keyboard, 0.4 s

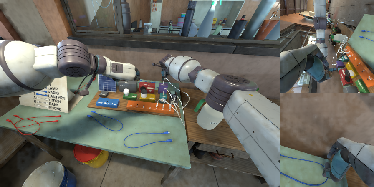R 224 532 810, 1 100 0, 44 0 90, 9, tips 24 37 134, 26 79 135, 8 54 93. L -47 278 428, 15 69 71, -99 13 9, 12, tips 21 -35 153, 23 -81 155, 9 -54 93. Base. Camera 585, 0 66 75, 100 0 0

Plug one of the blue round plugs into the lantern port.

R> a6 f28 w2 i1
